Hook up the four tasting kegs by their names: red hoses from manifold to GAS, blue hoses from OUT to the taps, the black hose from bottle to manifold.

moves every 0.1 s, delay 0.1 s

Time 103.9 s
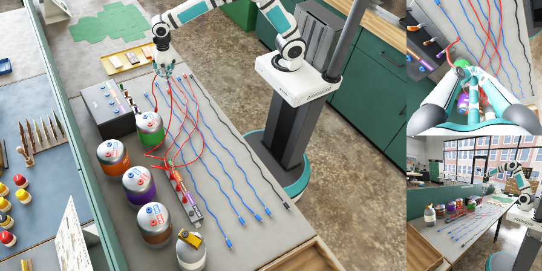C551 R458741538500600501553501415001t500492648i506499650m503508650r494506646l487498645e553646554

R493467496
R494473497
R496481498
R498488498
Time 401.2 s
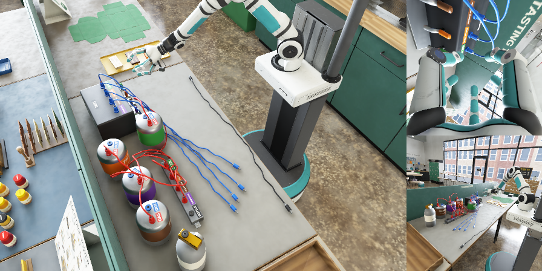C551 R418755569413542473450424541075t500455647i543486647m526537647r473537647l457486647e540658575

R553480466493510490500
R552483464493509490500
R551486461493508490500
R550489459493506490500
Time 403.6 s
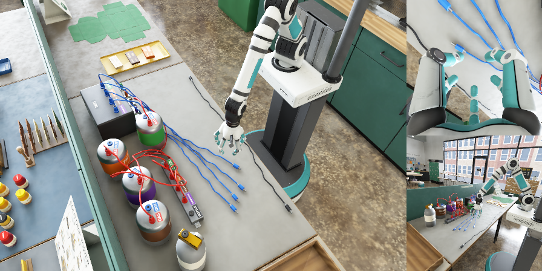C551 R532792467496600496449501586075t500455647i543486647m526537647r473537647l457486647e572647522

R507522496503503497500
R503512499
R501505501
hold
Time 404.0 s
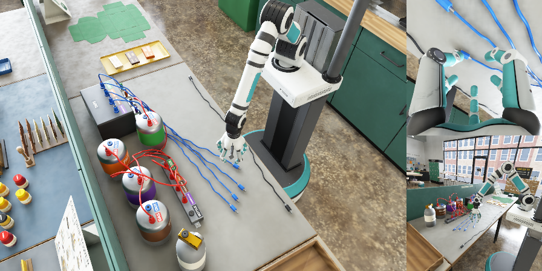C551 R534801465500600501453500588075t500455647i543486647m526537647r473537647l457486647e568655513

hold
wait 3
R499499502
hold
hold
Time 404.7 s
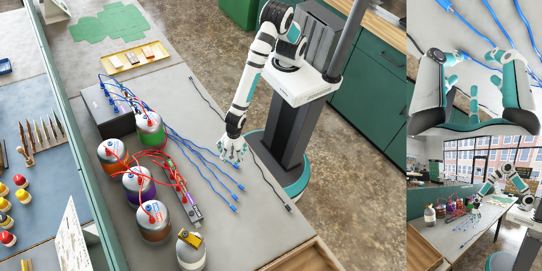C551 R534801465500600500453500588075t500455647i543486647m526537647r473537647l457486647e568655512

hold
R498510502499497500500t500503500i496501500m498497500r502497500l504501500
R497523502499495500500t500507500i493502500m496494500r504494500l507502500
R496529501500494500500t500510500i490503500m494492500r506492500l510503500
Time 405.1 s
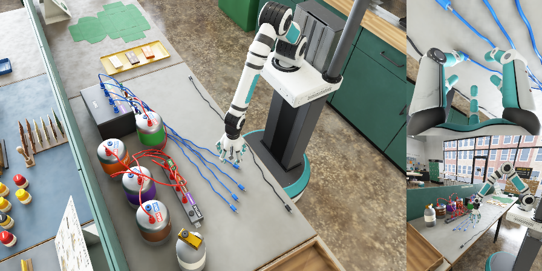C551 R533805465500600500450500587072t500456647i542486647m526535647r474536647l459486647e567656512

R497528501500495500500t500511500i489504500m493491500r507491500l511504500
R499524502500497500500t500511500i489504500m493491500r507491500l511504500
R499519501t500511500i488504500m493490500r507490500l512504500
R500512501t500512500i488504500m493490500r507490500l512504500
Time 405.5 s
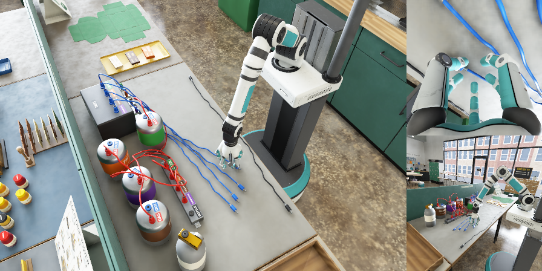C551 R532817465501600500445500584047t500469647i530490647m518526647r481526647l471490647e562664506

R501507501t500512500i488504500m493490500r507490500l512504500
R501503502t500512500i488504500m493490500r507490500l512504500
Rt500511499i489503499m493490499r507490499
Rt500508495i488504493m492489493r508490493l513504493
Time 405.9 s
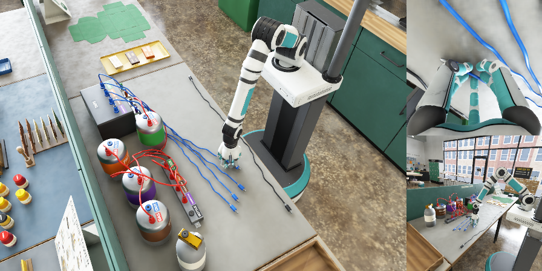C551 R532819465500600500445500583021t500483647i517495648m511515648r489515648l482494648e561667505

Rt500517490i478507485m485480485r514480485l525508484
Rt500523485i473509479m480474477r519474477l533511476
Rt500522487i480507485r517476480l530509479
Rm482479481
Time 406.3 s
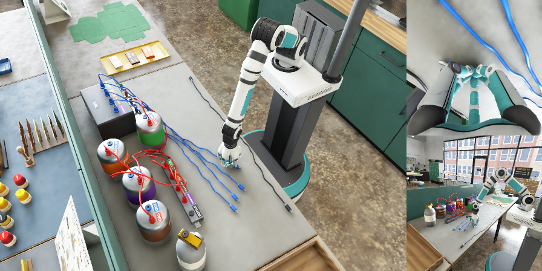C551 R532820465501600500445500583009t500489644i505498641m509508645r492511645l487496645e561667505

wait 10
R500500501
R500496502
R499490503
R497480505t500513492i488504492m486485487r512482487l522507486
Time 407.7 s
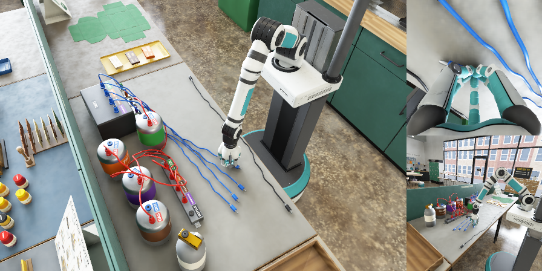C551 R532819465501600500445500583008t500489645i505498641m509508645r492511645l487496646e561667505

R494472509498499501500t500507496i495502497m491492493r507489493l514505492
R488466516495496505500
R483462523492494508500i495502497r508489493
R478460530490493511500l515505492
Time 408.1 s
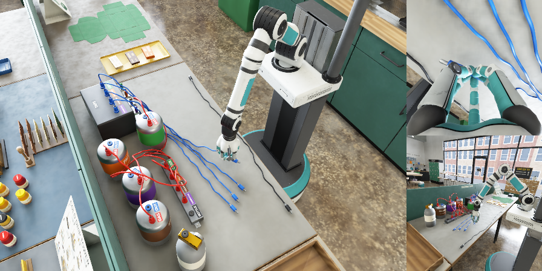C551 R529808469497600496443501582009t500489645i505498642m509508645r492511646l486495646e563658512

R473460534490493513500
R470462537492494515500
R468464539493495516500
R468467539494495517500t500510494i492503495m489490491r510487490l518506490
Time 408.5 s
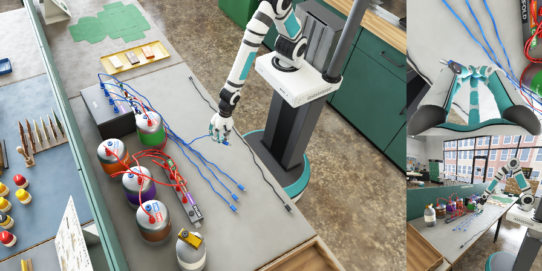C551 R517791482479596481434501575009t500489645i505498642m510508645r492511646l486495646e569644531

R466468540496496518500t500512493i489504493m487487489r511484488l520507488
R465470542497497518500t500514491i487505491m485485486r513482486l523508485
R464471544498497519500t500516490i485505489m484483484r514480484l525508483
R463471544500498519500t500518488i482506486m482481482r516478481l528509480
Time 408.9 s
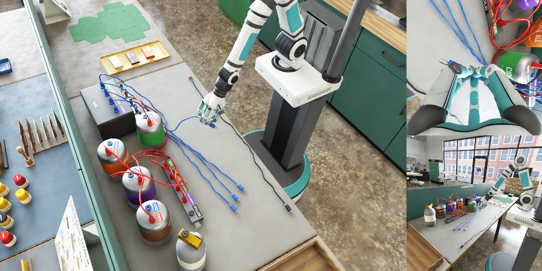C551 R502776499456586472431488571009t500489645i505498642m510507645r492511646l486495646e575637545

R463472543501499519500i481506485m482480481r517477480l529509479
R463473541501499519500
R463474541502499519500
R462474540503499519500
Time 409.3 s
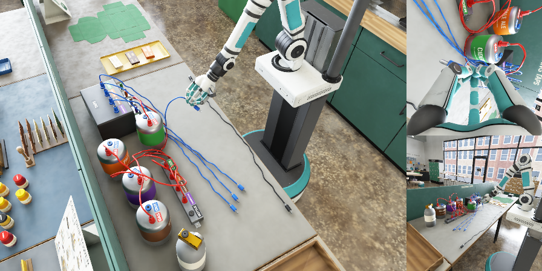C551 R485764517435570470435469569008t500489645i505498642m509507645r492511646l487495646e578635554

R462475540503498519500
R461476539504498519500
R459476537505498519500
R456476532505497519500t500516489i484506487m483482483r515479482l526509481
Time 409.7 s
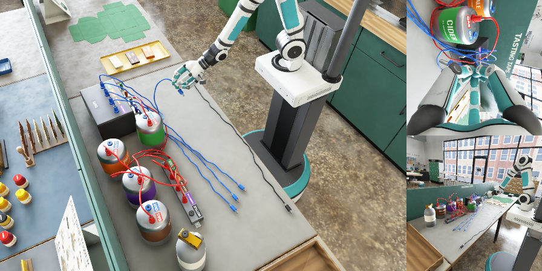C551 R467752534419550470444448565008t500489645i505498642m509507645r492511646l487495646e573636559

R454478524505495519500t500518487i481507485m482480480r516477480l529510479
R457486501505491519500t500516489i484506487m483482483r515479482l526509481
R464495475505486518500t500518488i481507485m482480480r516477480l529510479
R476506456504483516500
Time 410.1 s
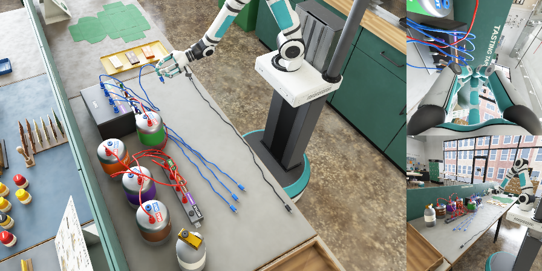C551 R447743543410528465456429556008t500489645i505498642m509507645r492511646l487495646e560641563

R487514447503481514500
R491519446503481514500
R490522449502482514500
R489521459500485512500
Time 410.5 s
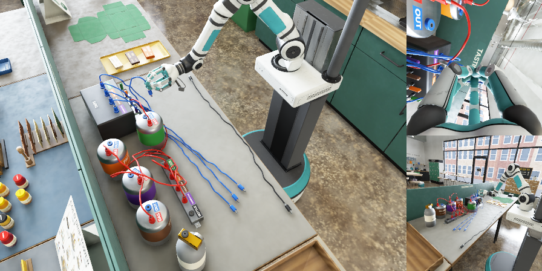C551 R438748521419511443461417540008t500489645i505498642m509507645r492511646l487495646e543654559

R490518471500489509500
R493512483500494505500
R496506491t500516490i484506488m484483484r515479483l526509482
R499502497t500514491i486505490m485485486r513482485l523508485
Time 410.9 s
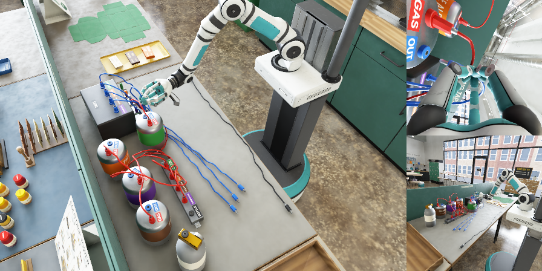C551 R434756507428501430467412533008t500489645i505498642m509507645r492511646l487495646e531668556

Rt500508495i494502496m490492492r508488492l515505491
Rt500507496i495502497m491492493r508489493l514505492
hold
hold
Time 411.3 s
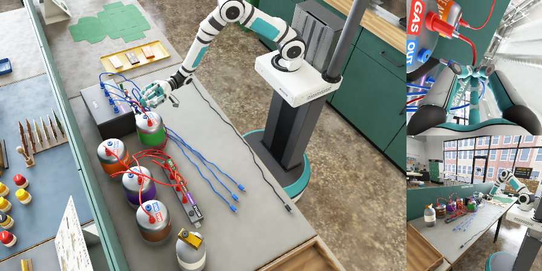C551 R433756506429501430467412533009t500489646i505498642m509507645r492511646l486495646e530669555

hold
hold
R501505502
R501511503
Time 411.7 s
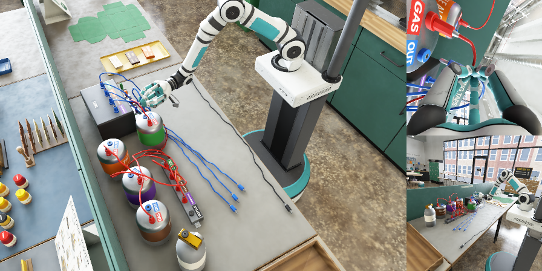C551 R433756506429501430467412533009t500489646i505498642m510507645r492511646l486495646e531669555

R501511502l515505492
R501507501
R501505501
R501506501
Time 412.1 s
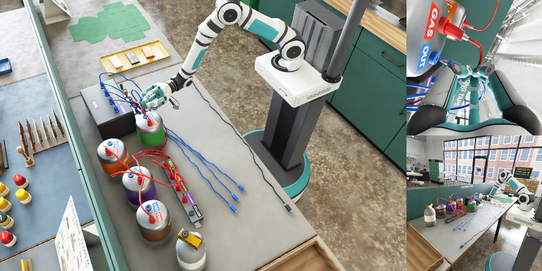C551 R433761506429501430467412533009t500489646i505498642m510507645r492511646l486495646e528672555

R502508499
R502508497
R501507497t500509495i493503496m489491492r509488491l516505491
R500506498t500511494i490503494m487488490r510485489l519506489
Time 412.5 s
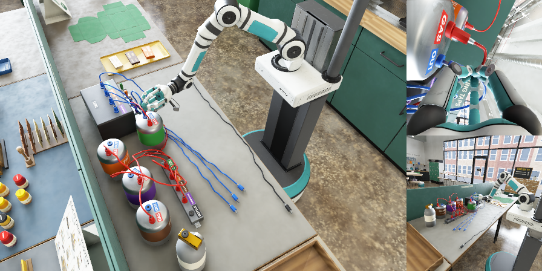C551 R433763506429500430467412533009t500489646i505498642m510508646r492511646l486496646e527674555

R502506499t500512492i488504491m486486487r512482486l522506486
R505506500t500514491i485504489m484483485r514479484l525507484
R505505502t500516489i483505487m483481482r515478482l527507481
R503504503t500517488i481505486m482479481r516476480l529508480
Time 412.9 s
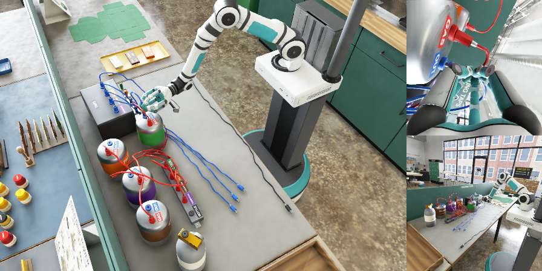C551 R433765505428500430467412534009t500490645i505499642m510509646r492512646l487497646e526675554

R500504502l528508480
R499504501i482505486m482480481
R500504500
R502504499r516476481
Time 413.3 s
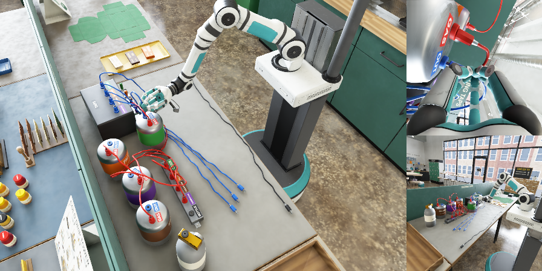C551 R433765506429500430468412534009t500490645i505499642m509509646r493512646l487497646e526676555

hold
Rr516476480
hold
hold
R503508499506500494500
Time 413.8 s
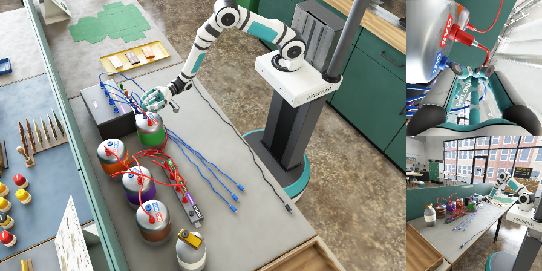C551 R433765506428500430468412534009t500490645i505499642m509509646r493512646l487497646e526676555

R503513498513500489500
R504517497515500487500t500516489
R504520497515499486500l527504481
R503521498515499486500
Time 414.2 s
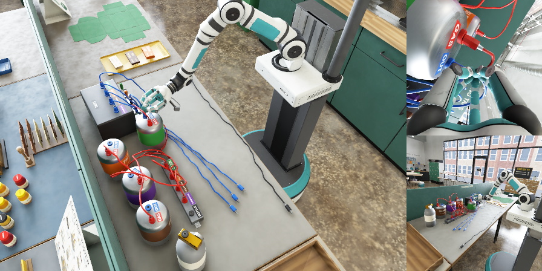C551 R433767505430519432457412520009t500492644i505501642m510510646r493513646l489502645e530670554

R503524498514500487500t500514490l525500483
R503525498512500488500t500513491m482478481r514474481
R503526499510500490500t500511492i482502487r514474481l523497486
R504528500507500492500
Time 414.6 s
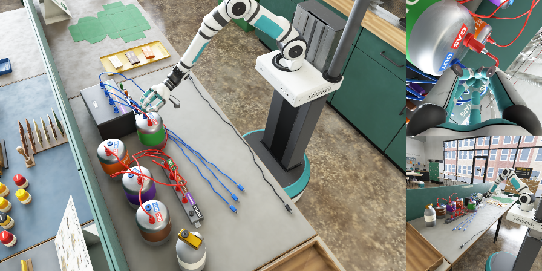C551 R433768504434539436446416505010t500495643i506503642m511512647r494516647l491507643e534664553

R505526501l522495486
R503517501m481477481r513473482l522494487
R500508501t500509493i482500488l521494487
R500507502l521495487
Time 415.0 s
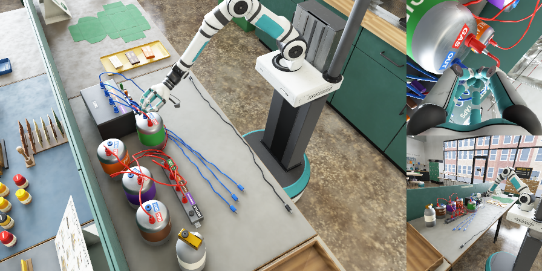C551 R434768504435543437444417502010t500495643i506503642m511512647r495516647l491507643e536662552

R499509503t500511493r513474482
Rt500514491i480503485m480476479r515473479l524498484
Rm480476478r515472479l524498483
R499509503r515473479l523499483
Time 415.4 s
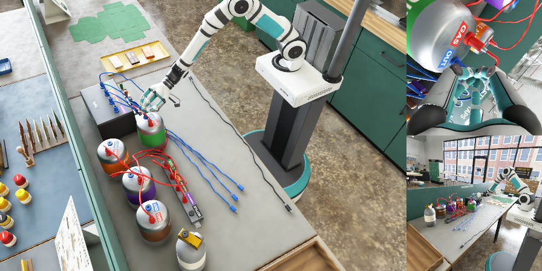C551 R434768503436544437442418502010t500493643i506502642m511511647r494515647l491505643e537661553

R499504503t500507494i488501491m485483485r511480485l516498489
R499499503t500494500i503496500m495496494r501493495l500494498
R499497503t500486503i514492504m502506499r494503500l489490503
R500498503t500485503i517492505m503509500r493505500l487489503
